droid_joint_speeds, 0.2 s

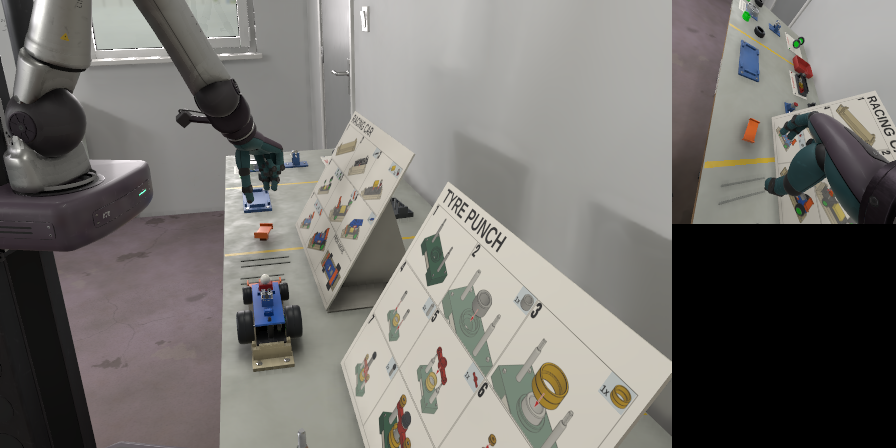R joints 4 24 40 134 -76 -8 27, 325 255 138, 11 -3 -99, 20 98 -1, 72, tips 15 4 124, 24 90 125, 6 90 126, -10 41 66, -21 39 59. Torso joints 713. Base. Camera 666 -820 482, -16 92 -35, 99 16 -3

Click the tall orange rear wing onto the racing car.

[-0.67, 0.36, -0.21, -0.30, 0.19, 0.02, -0.47, 0.25, 0.000, 0.000, 0.000, 0.000, 0.000, 0.000, 0.000, 0.000, 0.000, 0.000, 0.000, 0.000, 0.000, 0.000, 0.000, 0.000, 0.000, 0.000, 0.00]
